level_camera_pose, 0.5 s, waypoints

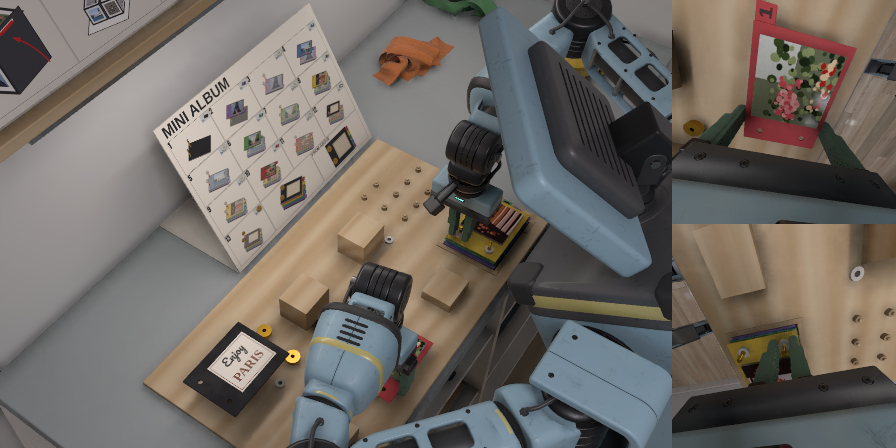R 220 1173 980, 1 100 1, -82 0 57, 15. L 61 1189 708, -1 100 -1, 82 1 -57, 99. Base. Camera 1224, 0 76 65, 100 0 0
R555793495501600501418500557015 L515797427499600499582501443099 B500500500

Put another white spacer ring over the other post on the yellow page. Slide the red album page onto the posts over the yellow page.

R555794495501600501418500557027 L515795427499600499582501443095
